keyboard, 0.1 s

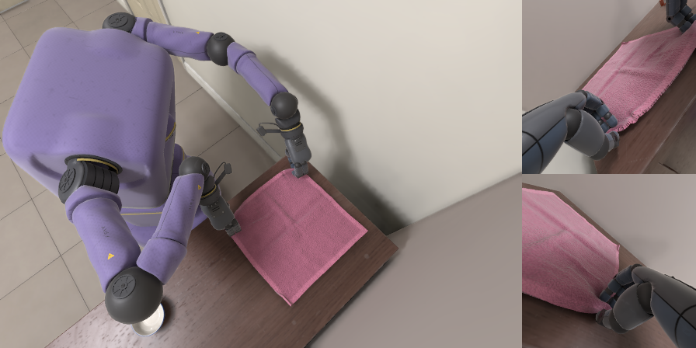R -116 759 177, 3 100 -7, 49 -8 -87, 12, tips 17 25 106, 26 52 107, 7 52 107. L 76 762 349, 3 100 -6, -46 7 88, 6, tips 18 -32 103, 26 -53 104, 7 -53 104. Camera 776, -3 92 40, 100 4 0

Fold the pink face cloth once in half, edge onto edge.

R> a1 s1 x12 thumb 0 1 0 index 0 -1 0 middle 0 -1 0 L> r1 s1 x6 thumb 0 -1 -1 index 0 2 -1
